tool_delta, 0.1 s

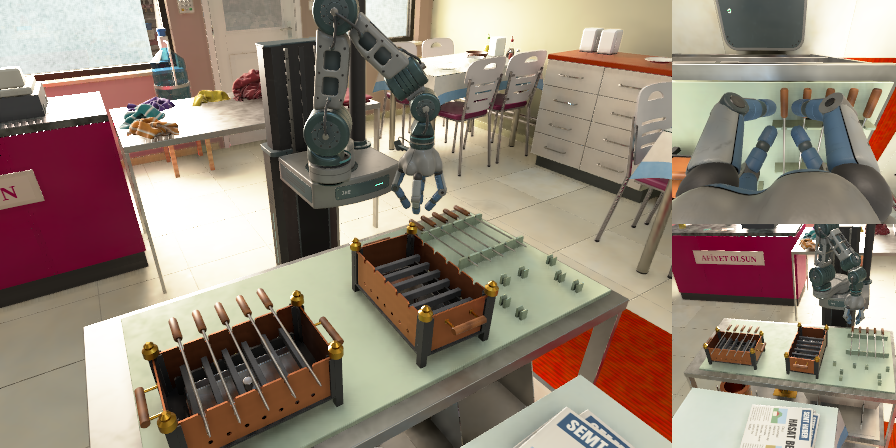R 200 525 1044, 0 100 0, 96 0 -28, 36, tips 0 -27 157, 27 0 158, 0 28 157, -27 0 157. Base. Camera 623, -2 49 87, 100 3 0

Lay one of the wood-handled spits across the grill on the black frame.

R500500505500500500501t500500500i500500500m500499500r500500500 B500500500
